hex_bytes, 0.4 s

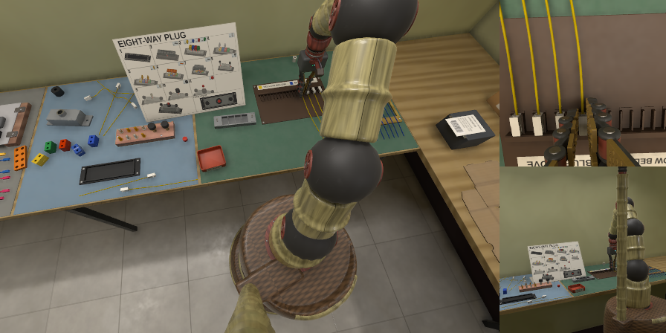R 223 703 678, 0 100 1, -98 0 -19, 9. Base. Camera 737, 0 91 42, 100 0 0

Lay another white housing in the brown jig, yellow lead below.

8067FA835800800800E07800800800
